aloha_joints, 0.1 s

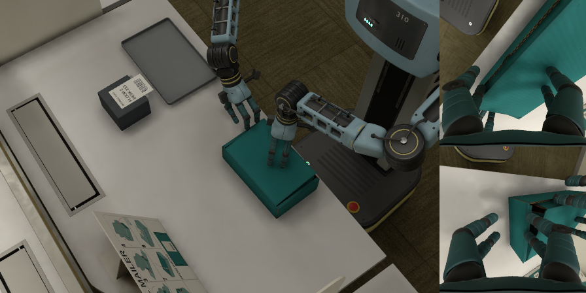R joints 53 62 -80 104 93 -52 -55, 426 -175 819, 3 51 -86, 5 86 51, 42, tips 18 -31 131, 19 27 131, -19 27 131, -19 -31 131. L joints 72 10 -95 90 67 -81 -59, 423 -40 843, 10 0 -100, 79 61 8, 105, tips 19 61 131, 19 -60 131, -19 -56 132, -19 60 131. Torso joints 711. Base. Camera 1069 490 2316, -31 -38 -87, -76 65 -2
[1.260, 0.168, -1.658, 1.564, 1.162, -1.422, -1.037, 0.94, 0.019, 0.061, 0.131, 0.019, -0.060, 0.131, -0.019, -0.056, 0.132, -0.019, 0.060, 0.131, 0.924, 1.087, -1.392, 1.820, 1.628, -0.908, -0.963, 0.38, 0.018, -0.031, 0.131, 0.019, 0.027, 0.131, -0.019, 0.027, 0.131, -0.019, -0.031, 0.131, 0.711, 0.000, 0.000, 0.000]

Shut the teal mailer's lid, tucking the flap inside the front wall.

[1.234, 0.154, -1.630, 1.475, 1.248, -1.428, -1.120, 0.90, 0.019, 0.057, 0.132, 0.019, -0.060, 0.131, -0.019, -0.055, 0.132, -0.019, 0.060, 0.132, 0.958, 1.112, -1.375, 1.871, 1.623, -0.955, -0.915, 0.36, 0.018, -0.031, 0.131, 0.019, 0.026, 0.131, -0.019, 0.025, 0.131, -0.019, -0.032, 0.131, 0.711, 0.000, 0.000, 0.000]
